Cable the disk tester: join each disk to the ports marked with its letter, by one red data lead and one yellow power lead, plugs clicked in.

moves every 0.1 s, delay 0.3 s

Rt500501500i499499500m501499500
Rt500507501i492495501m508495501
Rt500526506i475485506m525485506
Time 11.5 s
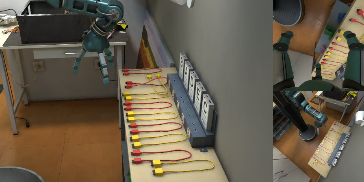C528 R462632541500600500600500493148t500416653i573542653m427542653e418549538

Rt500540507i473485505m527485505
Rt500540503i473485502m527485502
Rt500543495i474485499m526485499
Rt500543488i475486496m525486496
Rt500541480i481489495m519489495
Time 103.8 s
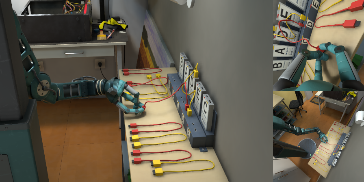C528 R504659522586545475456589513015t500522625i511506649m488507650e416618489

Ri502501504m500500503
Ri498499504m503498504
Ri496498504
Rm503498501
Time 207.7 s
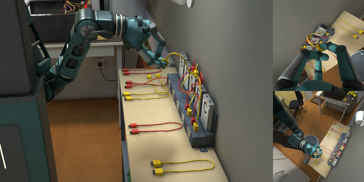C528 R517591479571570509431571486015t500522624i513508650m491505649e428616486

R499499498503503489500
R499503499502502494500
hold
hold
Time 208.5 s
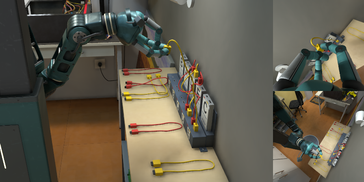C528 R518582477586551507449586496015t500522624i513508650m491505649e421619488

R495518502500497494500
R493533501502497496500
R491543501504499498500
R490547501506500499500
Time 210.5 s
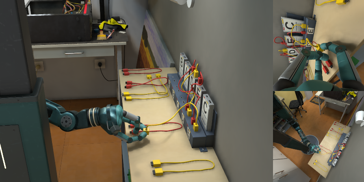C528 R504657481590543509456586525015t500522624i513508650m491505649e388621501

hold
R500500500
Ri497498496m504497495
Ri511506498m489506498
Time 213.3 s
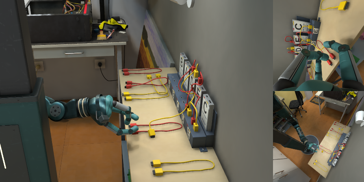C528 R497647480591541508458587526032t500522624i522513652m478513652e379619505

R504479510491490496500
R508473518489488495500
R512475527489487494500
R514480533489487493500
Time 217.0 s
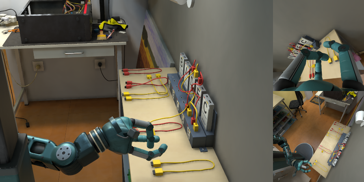C528 R513630434590531531474594479032t500522624i522513652m478513652e395621435

hold
R500500502498496502500
R501501505495492503500
R502503509492489505500
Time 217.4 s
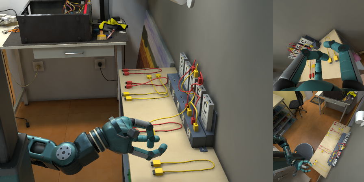C528 R512630434590532531474594479032t500522624i522513652m478513652e395621435

R502505514490487506500
R502506517490486507500
R502506519490485507500
R503506520490485507500
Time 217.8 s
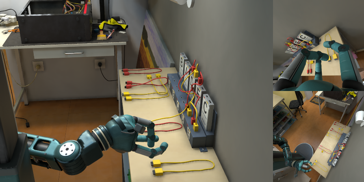C528 R513632437584539538472591468032t500522625i522513652m478513652e398622434

R503506521489485507500
R503506520489486507500
R503505520490486507500
R502505520490485507500
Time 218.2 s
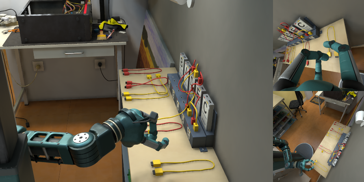C528 R514635445570553548473581449032t500522624i522513652m478513652e405622431

R502506521490485507500
R503506521490485507500
R503506521490485507500
R502506521490486507500
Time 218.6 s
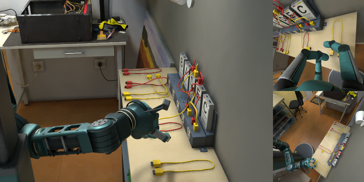C528 R514638454553567551478570432032t500522625i522513652m478513652e415622428

R502507521490486507500
R502507521490485507500
R502508521490485507500
R501508521490485506500
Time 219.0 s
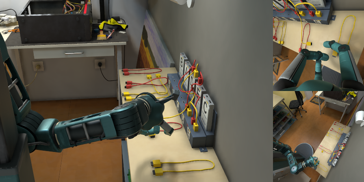C528 R515641463535580550487557419032t500522624i522513652m478513652e427620428

R500508521490486506500
R500509521489486507500
R499510520489486507500
R499510520490485507500
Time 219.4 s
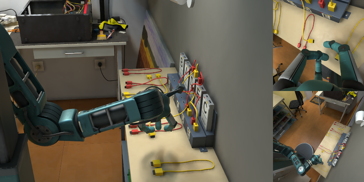C528 R515645472516589543501543410032t500522625i522513652m478513652e440615430

R498511520490485507500
R498512519490485507500
R497512517490486507500
R497511514490486506500
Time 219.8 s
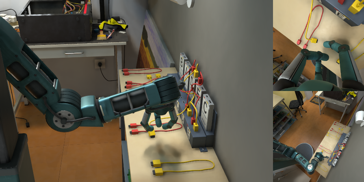C528 R514649480499595530517530406032t500522624i522513652m478513652e452609436

R496509511490486506500
R497506507493489505500
R498503504496494503500
R499502501498498501500
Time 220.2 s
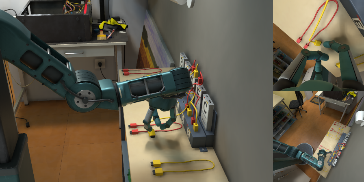C528 R513654486484598514534518408032t500522624i522513652m478513652e463600444

hold
hold
hold
R498504503502500500500
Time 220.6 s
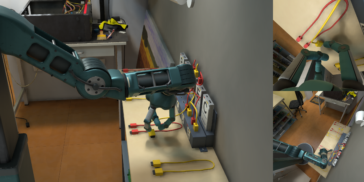C528 R512656487479598506541515410032t500522625i522513652m478513652e468593449

R495509505504500499500
R494510506
R495507505
R497505504
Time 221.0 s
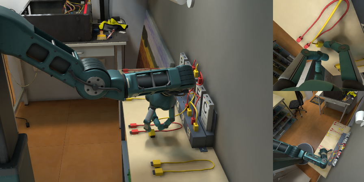C528 R512657488480598508541516410032t500522624i522513652m478513652e468593449

R498504502
R500502501
hold
hold
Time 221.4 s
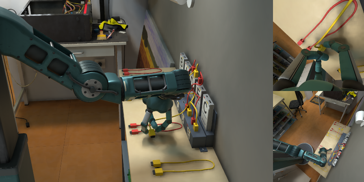C528 R510660490480598510541517410032t500522625i522513652m478513652e466595449

hold
Ri490494500m509495500
Ri480488491m520489492
Ri478487488m521488489
Ri478487486m522487486
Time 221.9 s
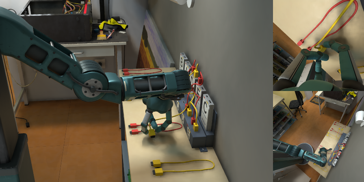C528 R510660490480598510541517410032t500522624i522513652m478513652e466595449

Ri478487486
Ri478488485
hold
hold
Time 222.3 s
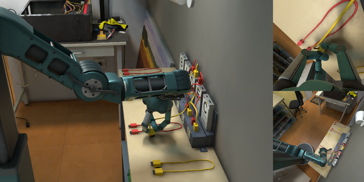C528 R510660490480598510541517410022t500522624i515508651m484509651e466595449

Ri479488486
hold
hold
R499499500500499499500
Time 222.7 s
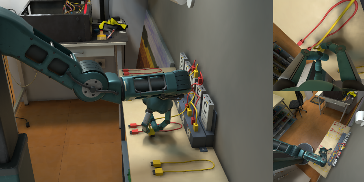C528 R510660490480598510541517410021t500522625i514508651m484509651e466595449

R499497500500498498500
R498495501498496493500
R497493501496493488500
R495493501495491485500
R495492501495490484500
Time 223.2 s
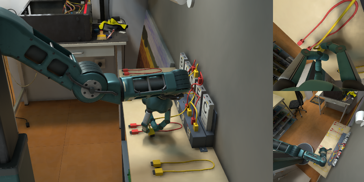C528 R510660490482598510542517411021t500522624i514508651m484509651e466596449

R496492502496490484500
R497492502496490484500
R497492502495490484500
R497493502495491484500
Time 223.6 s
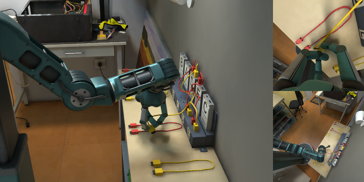C528 R509657490501600502554501416021t500522625i514508651m484509651e457603450

R497493502495491484500
R498494502495490484500
R499494502494489485500
R500494502492488486500
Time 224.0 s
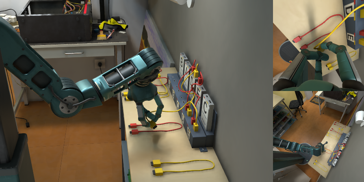C528 R508653491524597497564482425021t500522624i514508651m484509651e448609451

R501494502492488487500
R501494502492488487500
R502494502491487488500
R503494502490487488500
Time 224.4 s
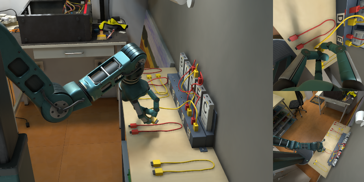C528 R508651492546589494568461439021t500522624i514508651m484509651e441612451

R503495501489487489500
R503495501489487490500
R504495501489487491500
R505495501489487491500
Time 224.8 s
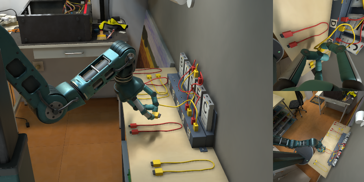C528 R510648493562578494569441458021t500522625i514508651m484509651e436614452

R505495501488487492500
R505494501487487493500
R505494501487487493500
R506494500487488493500
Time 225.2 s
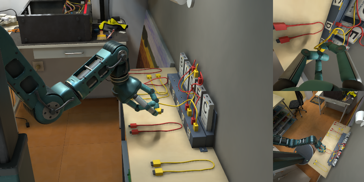C528 R512645493573568495566427482021t500522624i514508651m484509651e433615453

R506495500486488494500
R506494501485488496500
R507494501485488496500
R507494501485488496500
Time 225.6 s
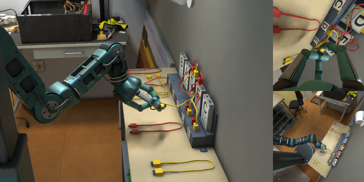C528 R514643493581559497559420509021t500522625i514508651m484509651e432615454

R507493500485489497500
R507493500484489498500
R507493501483489498500
R507493501483490498500
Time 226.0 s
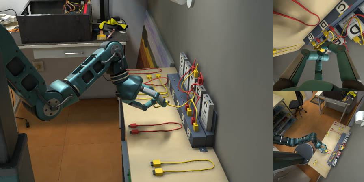C528 R517640494584554500550422536021t500522624i514508651m484509651e433614456

R508493501484490499500
R508493501484490499500
R508493501483490499500
R508493501483490498500
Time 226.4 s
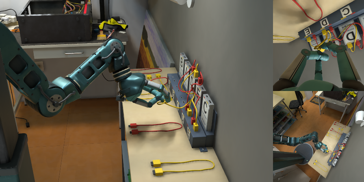C528 R521637494585552501541432561021t500522625i514508651m484509651e434612459

R508493501483490498500
R508493501483490499500
R508493502484490499500
R509493502484489499500
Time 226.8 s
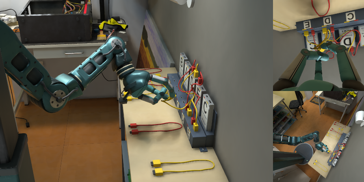C528 R524634494586551501529450581021t500522624i514508651m484509651e436611461

R509493502483489499500
R508493501483490498500
R508493502484490498500
R509493502483490499500
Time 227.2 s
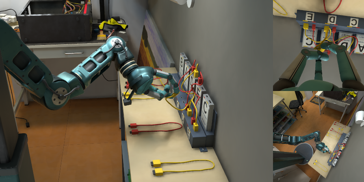C528 R528631495586551502515471594021t500522624i514508651m484509651e437610463

R509493502483490499500
R509494502484490498500
R509494502484490498500
R509493503483490499500
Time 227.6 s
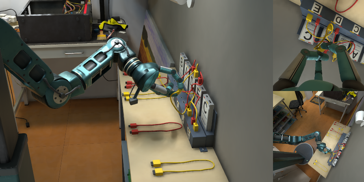C528 R531628495587550502500495600021t500522625i514508651m484509651e437609464

R509493503483490499500
R509494503484489498500
R509495502484489498500
R509494502483490499500
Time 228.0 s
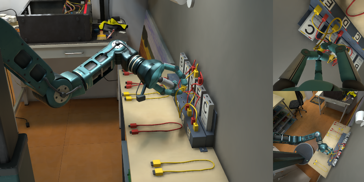C528 R535626496587550503485520597021t500522624i514508651m484509651e438609464

R509494503483490499500
R509494504484490498500
R509495503484490498500
R508495503484490499500
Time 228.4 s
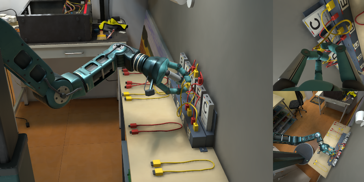C528 R539623498587549504472543586021t500522625i514508651m484509651e438609463

R505497502490494499500
hold
hold
hold
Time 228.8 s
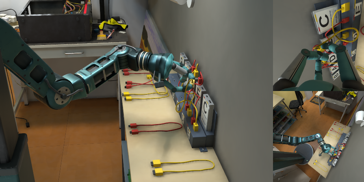C528 R543621499587549505461562568021t500522624i514508651m484509651e439609462

R504498501493495500500
R508496503486491499500
R509496503483490499500
R509497504483490499500
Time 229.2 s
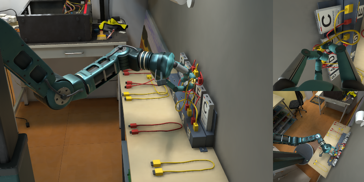C528 R544621499587549505460564565021t500522625i514508651m484509651e439609462

R509497504484490498500
R509498504484489498500
R509500503483489499500
R508501503483490499500
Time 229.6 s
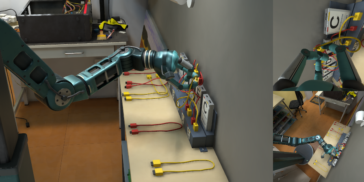C528 R547619501587549506453577544021t500522624i514508651m484509651e440609461

R506501503484490499500
R504502503485490499500
R503502501489493499500
R501502501494496499500
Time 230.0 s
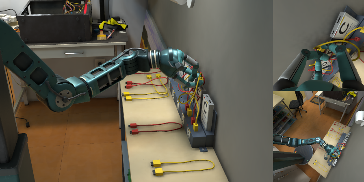C528 R551619502587550507450585516021t500522624i514508651m484509651e442609459

hold
R500501500
hold
hold
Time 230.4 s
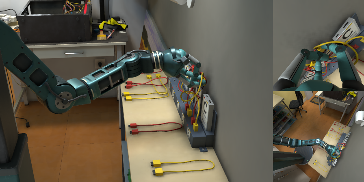C528 R552620503586550507450587497021t500522625i514508651m484509651e442610458

R500500499505500501500
R500501498509500501500
R500502497511500502500
R500502497511500502500
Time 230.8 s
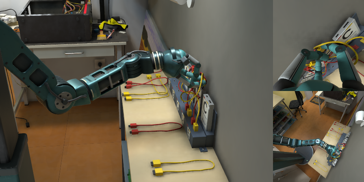C528 R552620503586550508450587497021t500522624i514508651m484509651e442610458

R500502498508500501500
R500503500
R501504500498500500500
R501503499494500499500
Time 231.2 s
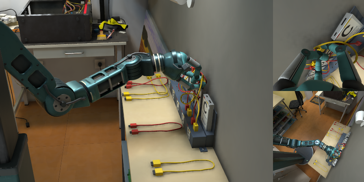C528 R552621502585550515448585510021t500522625i514508651m484509651e441611456

R500502501489500499500
R500503503486500499500
R501505502
R501507501498500500500
